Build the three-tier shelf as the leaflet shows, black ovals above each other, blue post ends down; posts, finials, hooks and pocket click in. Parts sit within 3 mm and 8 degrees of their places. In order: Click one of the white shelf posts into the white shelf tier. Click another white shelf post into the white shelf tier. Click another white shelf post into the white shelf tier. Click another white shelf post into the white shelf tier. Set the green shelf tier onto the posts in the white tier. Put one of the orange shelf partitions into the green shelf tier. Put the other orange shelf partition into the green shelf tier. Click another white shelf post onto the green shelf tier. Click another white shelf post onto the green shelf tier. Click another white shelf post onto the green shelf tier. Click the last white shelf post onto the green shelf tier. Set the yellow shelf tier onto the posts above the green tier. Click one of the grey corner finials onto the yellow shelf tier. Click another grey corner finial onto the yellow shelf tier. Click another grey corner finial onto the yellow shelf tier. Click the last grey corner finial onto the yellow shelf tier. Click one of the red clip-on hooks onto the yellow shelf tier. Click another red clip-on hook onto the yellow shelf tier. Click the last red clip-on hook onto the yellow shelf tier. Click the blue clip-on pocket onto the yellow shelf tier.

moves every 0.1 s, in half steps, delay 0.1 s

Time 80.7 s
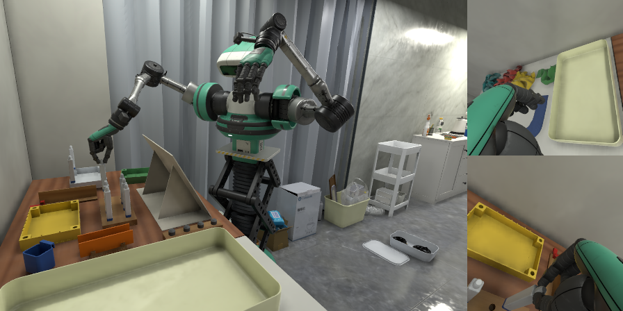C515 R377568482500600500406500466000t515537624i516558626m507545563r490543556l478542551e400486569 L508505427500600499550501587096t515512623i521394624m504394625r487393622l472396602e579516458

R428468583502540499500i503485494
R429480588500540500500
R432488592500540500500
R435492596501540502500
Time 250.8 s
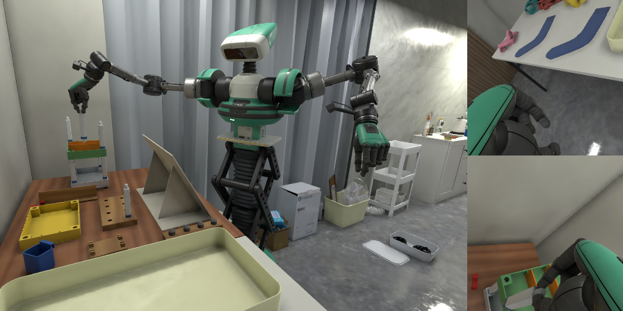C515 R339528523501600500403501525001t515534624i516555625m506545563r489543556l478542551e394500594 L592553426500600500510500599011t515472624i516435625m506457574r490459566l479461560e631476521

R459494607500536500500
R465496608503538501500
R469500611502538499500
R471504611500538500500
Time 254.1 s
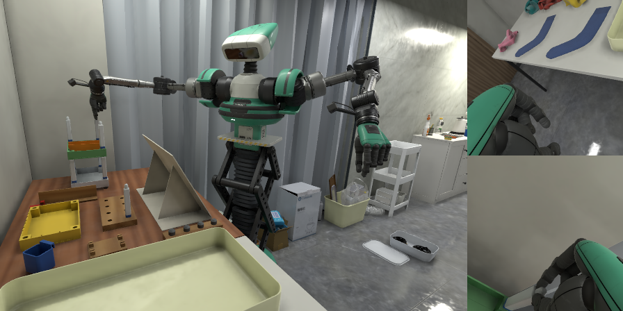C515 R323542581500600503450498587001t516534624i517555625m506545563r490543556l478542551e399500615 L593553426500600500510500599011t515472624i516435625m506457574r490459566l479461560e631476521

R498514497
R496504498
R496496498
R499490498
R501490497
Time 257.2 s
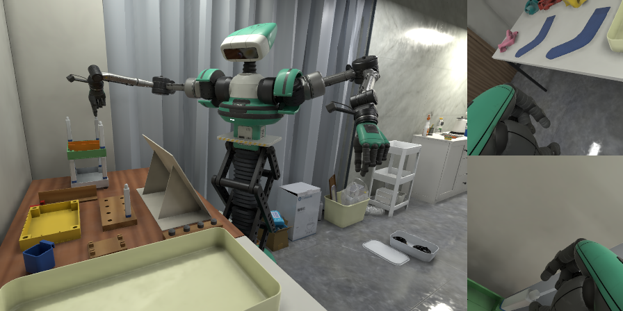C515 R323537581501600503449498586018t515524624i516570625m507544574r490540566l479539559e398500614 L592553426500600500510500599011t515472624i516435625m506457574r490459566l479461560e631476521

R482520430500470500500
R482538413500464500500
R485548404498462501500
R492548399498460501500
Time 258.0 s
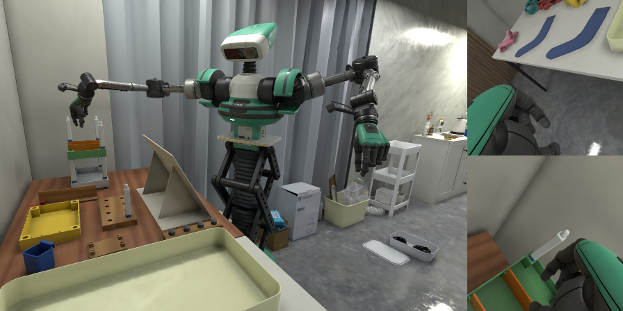C515 R319549547500600502416499554018t515524624i516570625m507544574r490540566l479539559e395504599 L592553426500600500510500599011t515472624i516435625m506457574r490459566l479461560e631476521

R525538394498464501500e497508461
R533536395498466501500e499512460
R540534398498466501500
R548528400497468499500
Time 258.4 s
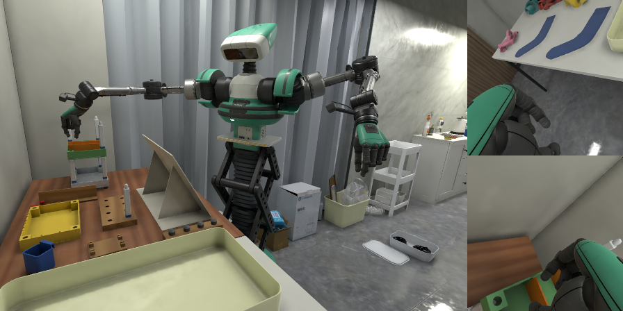C515 R324558526499600502405499531018t515524624i516570625m507544574r490540566l479539559e394507590 L592553426500600500510500599011t515472624i516435625m506457574r490459566l479461560e631476521

R555526402499468498500
R561520405500470500500
R565516407500472500500
R572512410497472499500
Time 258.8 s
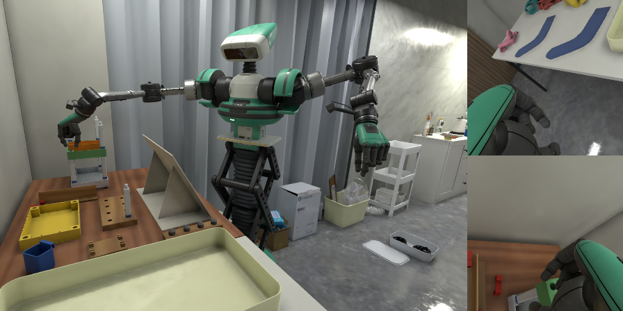C515 R335563506500600501400500509018t515524624i516570625m507544574r490540566l479539559e394509582 L592553426500600500510500599011t515472624i516435625m506457574r490459566l479461560e631476521

R577508414497472499500
R581504421500474500500
R586502424500476500500
R590500429500476500500
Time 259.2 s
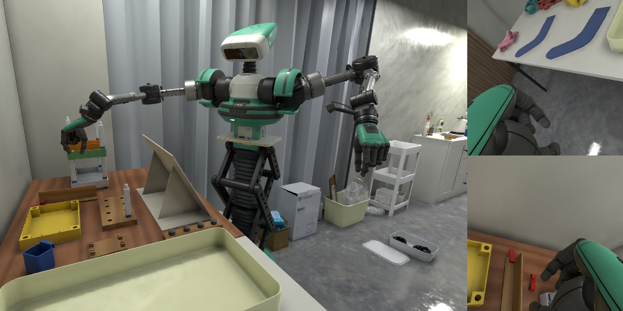C515 R350565489500600501400500490018t515524624i516570625m507544574r490540566l479539559e396511575 L592553426500600500510500599011t515472624i516435625m506457574r490459566l479461560e631476521

R593500434499478498500
R597498437499478498500
R599496440499480498500
R600498444500480500500
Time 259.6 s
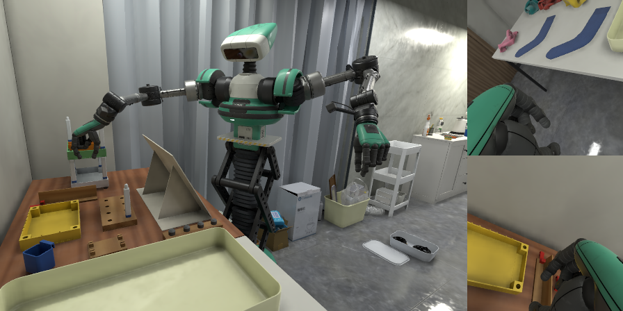C515 R369565475500600500403500474018t515524624i516570625m507544574r490540566l479539559e398512568 L592553426500600500510500599011t515472624i516435625m506457574r490459566l479461560e631476521

R602500450500482500500
R604506454500482500500
R605514458499484498500
R597532465499484498500
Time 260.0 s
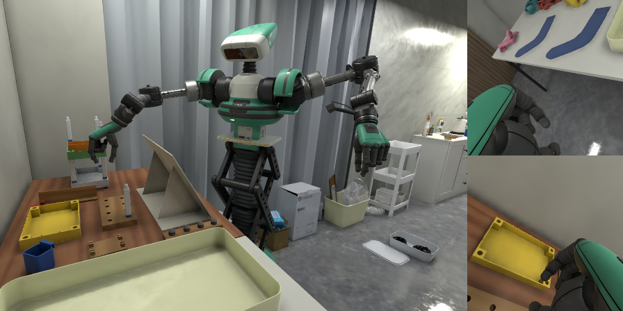C515 R390565465500600500407500462018t515524624i516570625m507544574r490540566l479539559e401513560 L592553426500600500510500599011t515472624i516435625m506457574r490459566l479461560e631476521

R581552474500486500500
R558560482500488500500
R532556490500492500500
R515538497499496498500
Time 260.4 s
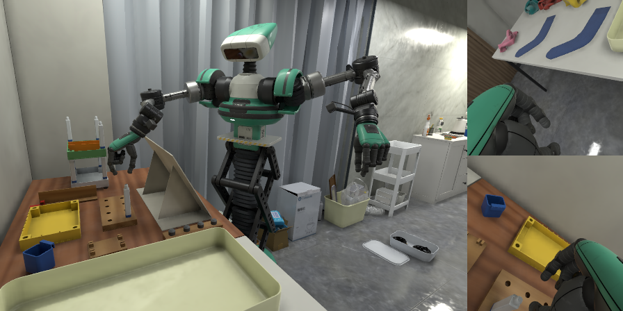C515 R406572460500600500411500454018t515524624i516570625m507544574r490540566l479539559e405518553 L592553426500600500510500599011t515472624i516435625m506457574r490459566l479461560e631476521

hold
hold
hold
hold
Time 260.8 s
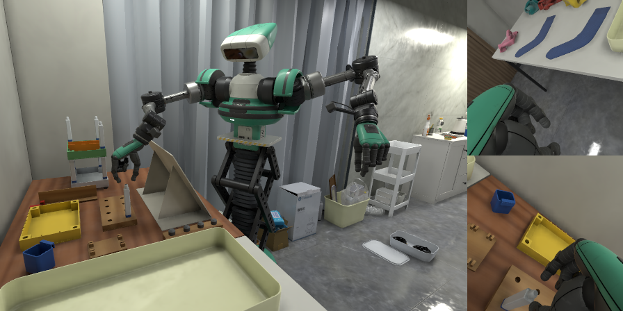C515 R409579459500600500413500451018t515524624i516570625m507544574r490540566l479539559e406519553 L592553426500600500510500599011t515472624i516435625m506457574r490459566l479461560e631476521

R497512499
R497526499503500501500
R498532501
R498524501
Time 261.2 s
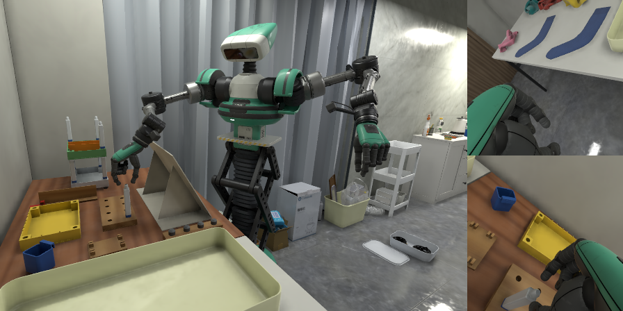C515 R408582459500600501413501452018t515524624i516570625m507544574r490540566l479539559e406520553 L592553426500600500510500599011t515472624i516435625m506457574r490459566l479461560e631476521

R498514501
R500504500
hold
Rt500502500i500498500
Rt500504500i500495500
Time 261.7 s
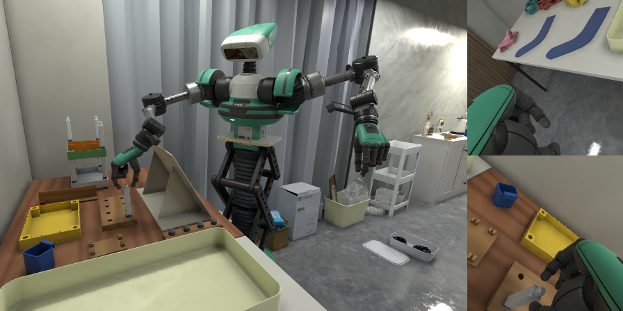C515 R408585459500600501413501452018t515524624i516570625m507544574r490540566l479539559e407522552 L592553426500600500510500599011t515472624i516435625m506457574r490459566l479461560e631476521

hold
Rt500504500i500495500
Rt500503500i500495500
Rt500503500i500495500
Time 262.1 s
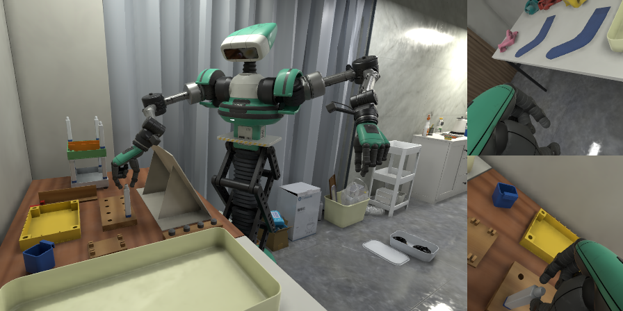C515 R408585459500600501413501451010t515528624i516564626m507544574r490540566l479539559e407522552 L592553426500600500510500599011t515472624i516435625m506457574r490459566l479461560e631476521

Rt499503500i500495500
Rt499504500i500495500
Rt500504500i501495500
Rt500504500i501494500
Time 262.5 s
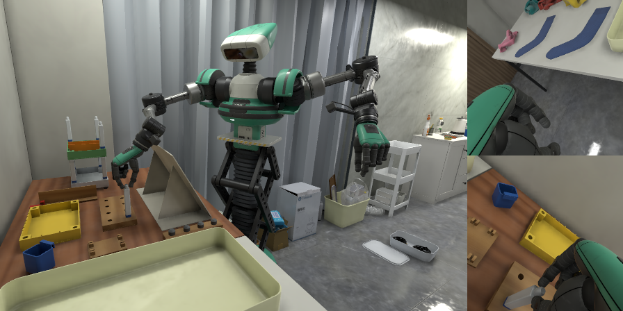C515 R408585459500600501413501451004t515532624i516558626m507544574r490540566l479539559e407522552 L592553426500600500510500599011t515472624i516435625m506457574r490459566l479461560e631476521

Rt501500500i500498499
Rt501505498i501494497r500500499
Rt501511496i502489495m500500497r500500497l500500498
Rt501515495i502487495l501500497
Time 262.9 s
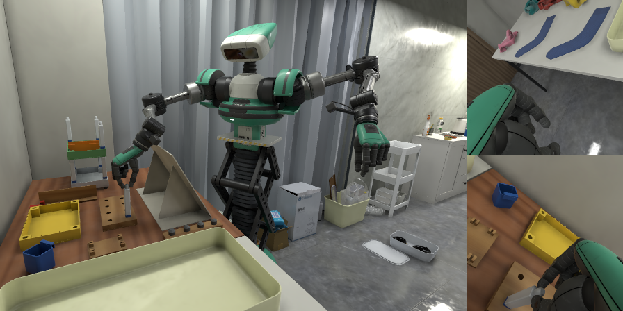C515 R408585459500600501413501451002t515533624i516556625m507544574r490540565l479539559e407521552 L592553426500600500510500599011t515472624i516435625m506457574r490459566l479461560e631476521

Rm500500497r500500497
Rt501513496m500500497r500500497l501501497
Rm500500497
Rm500500497r500500497l500500498
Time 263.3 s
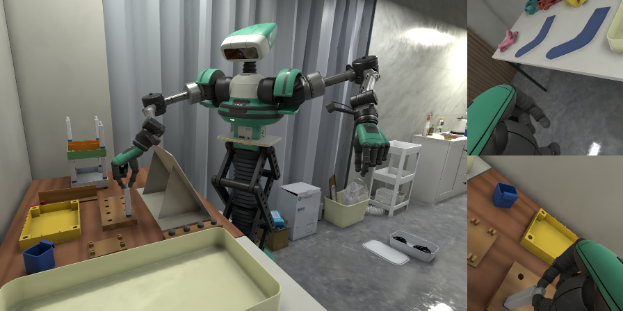C515 R408585459500600501413501452001t515534624i516556625m507544570r490540561l479540555e407522552 L592553426500600500510500599011t515472624i516435625m506457574r490459566l479461560e631476521

Rm500500497r500500497l500500498
hold
R500488500m500500497r500501497l500501498
R500468500
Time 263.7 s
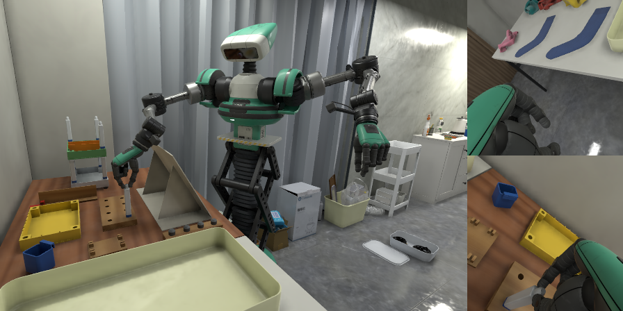C515 R408585459500600501413501451001t515534624i516556625m507544566r490540559l479540553e407522552 L592553426500600500510500599011t515472624i516435625m506457574r490459566l479461560e631476521

R495442506m500500497l500501498
R487424513500498500500
R469420526m500501498r499501499l500501499
R449426542
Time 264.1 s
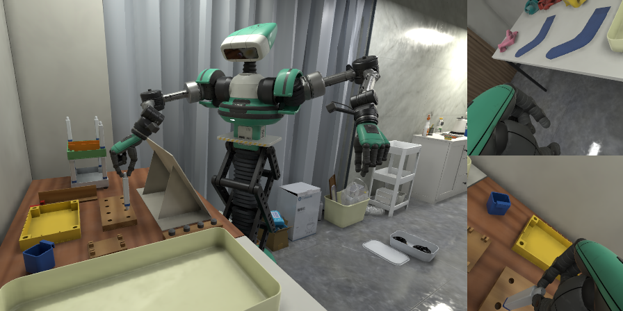C515 R407575460500600500413500451001t515534624i516556625m507544564r490541557l478541551e404518554 L592553426500600500510500599011t515472624i516435625m506457574r490459566l479461560e631476521

R430438557
R420452564502498499500
R418460565
R416464564
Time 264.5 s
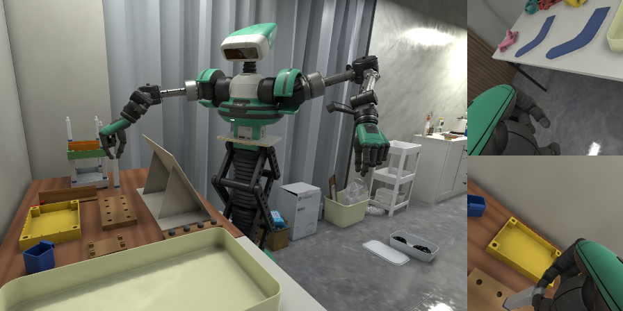C515 R392561472500600501413500450001t515534624i516556625m507545563r490542556l478542551e398511566 L592553426500600500510500599011t515472624i516435625m506457574r490459566l479461560e631476521

R416464564500498500500
R414464566
R416466564
R415466563
